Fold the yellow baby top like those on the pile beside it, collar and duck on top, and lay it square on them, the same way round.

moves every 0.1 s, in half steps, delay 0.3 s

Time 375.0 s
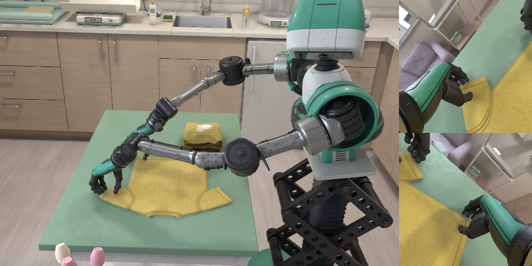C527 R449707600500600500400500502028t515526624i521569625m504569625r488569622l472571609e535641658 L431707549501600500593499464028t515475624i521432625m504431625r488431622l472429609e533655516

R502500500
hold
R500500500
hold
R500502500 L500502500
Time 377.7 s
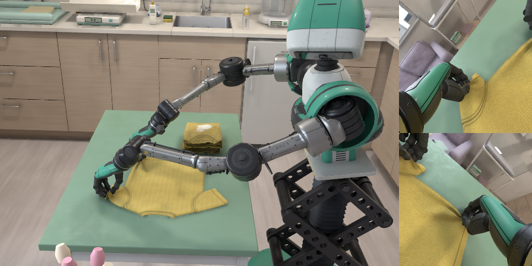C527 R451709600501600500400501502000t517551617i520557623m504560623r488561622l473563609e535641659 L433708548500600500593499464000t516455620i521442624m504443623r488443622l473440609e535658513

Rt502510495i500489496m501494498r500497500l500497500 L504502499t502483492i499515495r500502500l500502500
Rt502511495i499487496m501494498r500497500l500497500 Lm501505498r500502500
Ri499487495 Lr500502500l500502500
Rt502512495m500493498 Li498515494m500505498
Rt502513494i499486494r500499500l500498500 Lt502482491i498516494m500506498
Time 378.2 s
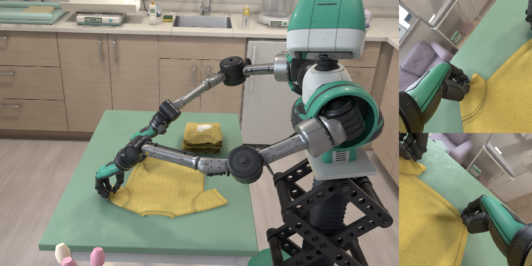C527 R452709600500600500400500502000t517551618i521557624m504558624r488556622l472558609e535641660 L433708548500600500593500464000t517454620i522442625m504445624r488446622l472444609e535658512

Rm500492497r500499500 Lt502481491
Rt502514493i499485494r500498500l500498500 Lr500501500
Lt502480490i498517493l500501500
Lm500506497r500501500
Rm501492496
Ri498484494
hold
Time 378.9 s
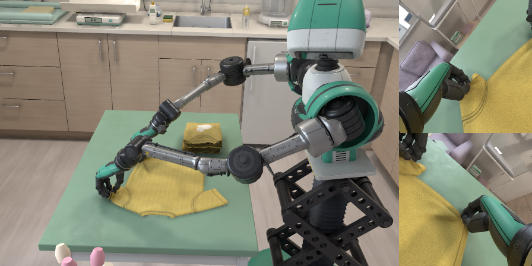C527 R452709600500600500400500502000t516552619i522557625m503557625r488552622l472554609e535641660 L434708548500600500593500464000t517454621i522442625m504445624r488448622l472446609e535658512

hold
Rr500499500l500499500
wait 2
R500500502500500502500 L502498500500500500500
R500496502 L502490500500498502500
R500492502499500504500i500483493 L504480499501498504500
R502488500499500506500 L506470501501498506500m501505498e507500475
R504486499501500506500 L510466501501496508500
R506486499501500506500 L514464500501496508500r500501500
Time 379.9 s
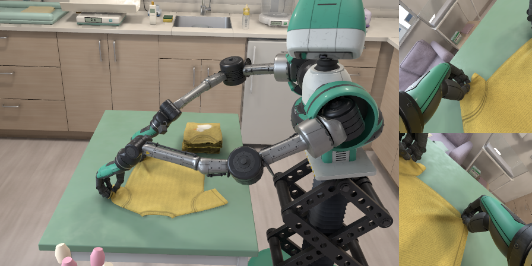C527 R452708600500600500400500501000t516552619i520558625m503557625r488551622l472553609e535641660 L434707548500600500594500465000t517454621i522442625m504446624r488448622l472446609e536659511

R508486499499500508500 L518466500501496506500
R508484501499500508500 L522464501503498506500
R510484501501500508500 L528462500503498508500
R510486501501500508500 L534466499501496508500
R512486498499500508500 L538468501501496508500
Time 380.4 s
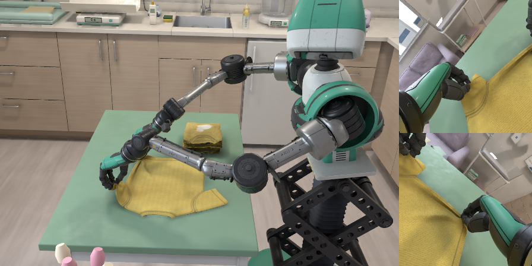C527 R453705600493600499400493502000t516552619i520557625m503557625r488551622l472553609e537640664 L437698548493600501595507468000t517454621i523442625m504446624r488449622l472446609e539661502

R514486498499500508500 L540472500501496506500
R514488500499500508500 L540476500501496506500
R512492502501500506500 L540480500501496506500
R512494500501500506500 L540486500501498506500
R512494500501500506500 L538488501501498506500
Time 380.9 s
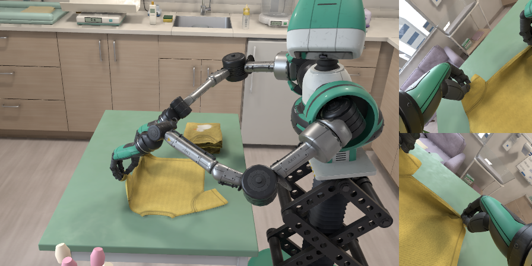C527 R456701600485599500401485502000t516552619i520557625m503557625r488551622l472553609e539639668 L446689547485599501595515471000t517454621i523442625m504446624r488449622l472446609e546665493

R512496500501500506500 L533492502501498504500
R510496499 L528494500501498504500
R506498499498500502500 L520498499
R502498500
R500500500500500500500
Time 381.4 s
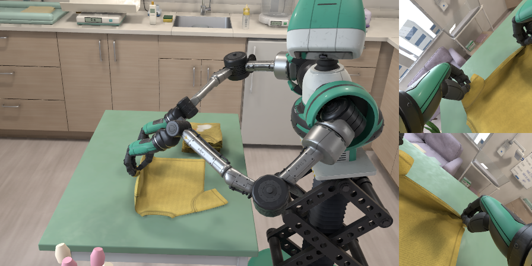C527 R458699600480598500402480502000t516552619i520557625m503557625r488551622l472553609e540639670 L455686547480598502594520474000t517454621i523442625m504446624r488449622l472446609e551667488

hold
hold
hold
hold
hold
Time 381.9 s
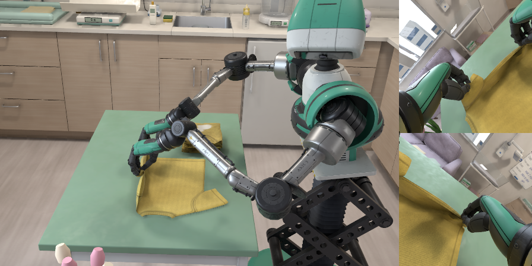C527 R459699600479598500402479502000t516552619i520557625m503557625r488551622l472553609e540640670 L458686547479598502594521474000t517453621i523442625m504446624r488449622l472446609e552668486

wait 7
R506498501500500502500 L512500500500498502500
R510498501501500504500 L522500501501498504500
R514500500501500506500 L532502500501498506500
R516500500499500506500 L536502499501498506500
R518502500499500506500 L540506500501496506500e527506476
R518502500501500506500 L542510500501496506500
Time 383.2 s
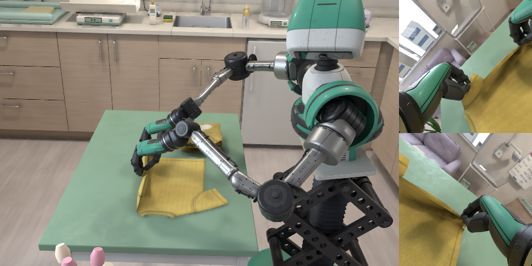C527 R460699600476597500403476501000t516552619i520557625m503557625r488551622l472553609e541640671 L462686547476597502594523475000t517453621i523442625m504446624r488449622l472446609e555669484

R520504499501500506500 L545514502501498506500
R520506499501500508500 L545516502501498508500
R518508500499500508500 L542522500501496508500
R518506498499500508500e501492504 L538524499501496508500
R517506494499500508500e487458494 L535526501499496508500
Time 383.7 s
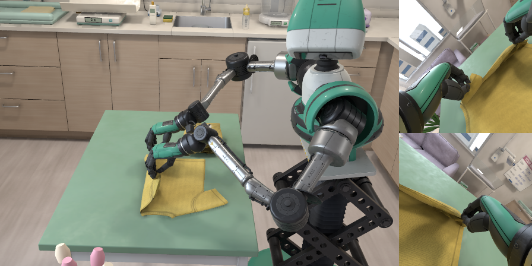C527 R465700600471596500404471502000t516552619i520557625m503557625r488551622l472553609e542641673 L472688547471596502593529478000t517453621i523442625m504446624r488449622l472446609e562671479

R514506496499500508500e477428481 L530528500499496506500
R510508499501500508500e473416467 L524530499501496506500l500501500
R508506501501500506500e476418461 L518530502501496506500
R506506499501500506500e480428454 L514530502501496506500
R504506501501500506500e483436450 L510526501501498506500
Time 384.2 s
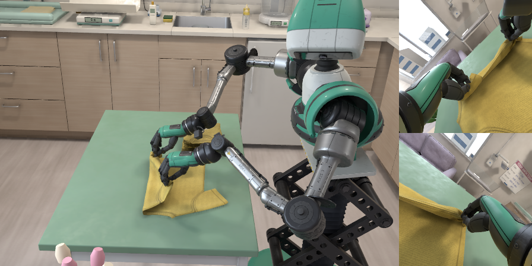C527 R469702599464593500407464502000t516552619i520557625m503557625r488551622l472553609e541634673 L481695547464593501592536482000t517453621i523442625m504446624r488449622l472446609e571674475

R502504502501500504500e488448455 L506522499501498506500t502480490
R500504500501500504500e491466463 L504518499
R500502500e495482476 L502508502500500502500
Li497518493
L500500500
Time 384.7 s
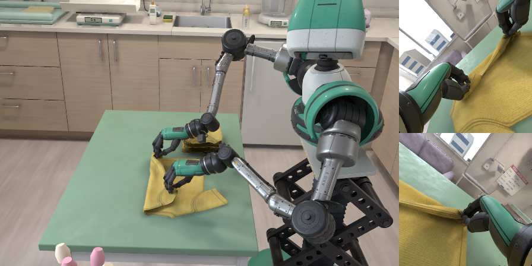C527 R469704600458591500409458501000t516552619i520557625m503557625r488551622l472553609e535615660 L483702547459591501590541485000t517453621i523442626m504446624r488449622l472447609e577678475

Lm500506497
Lt502479489
Li499519492
hold
Lr500501500
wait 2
